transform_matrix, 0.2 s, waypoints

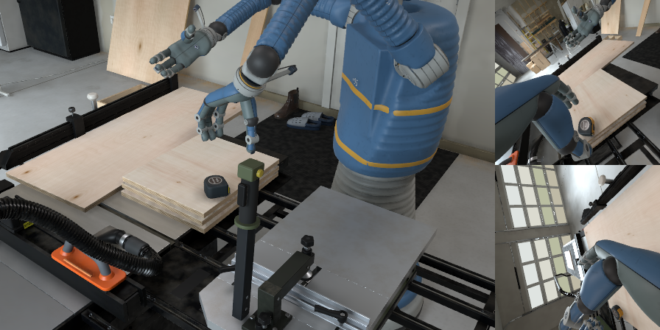R 822 -92 395, 22 91 34, 76 6 -64, 154, tips 26 -17 196, 37 167 198, 7 168 200, -22 169 194. L 668 404 257, -1 0 -100, -61 79 1, 118, tips 26 -3 198, 37 -146 200, 7 -147 199, -22 -148 194. Camera 841 1773 962, -14 -85 -50, -99 15 1
right matrix: 0.608 0.763 0.222 0.822 -0.404 0.056 0.913 -0.092 0.684 -0.645 0.342 0.395; gripper: 0.154; thumb: 0.026 -0.017 0.196; index: 0.037 0.167 0.198; middle: 0.007 0.168 0.200; ring: -0.022 0.169 0.194
left matrix: -0.792 -0.610 -0.011 0.668 -0.610 0.792 0.001 0.404 0.008 0.008 -1.000 0.257; gripper: 0.118; thumb: 0.026 -0.003 0.198; index: 0.037 -0.146 0.200; middle: 0.007 -0.147 0.199; ring: -0.022 -0.148 0.194

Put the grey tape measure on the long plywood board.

right matrix: 0.686 0.690 0.230 0.801 -0.479 0.190 0.857 -0.128 0.548 -0.698 0.461 0.361; index: 0.037 0.167 0.199; ring: -0.022 0.168 0.194
left matrix: -0.833 -0.554 0.001 0.689 -0.554 0.833 0.001 0.393 -0.001 0.000 -1.000 0.237; index: 0.037 -0.147 0.200; middle: 0.007 -0.148 0.200
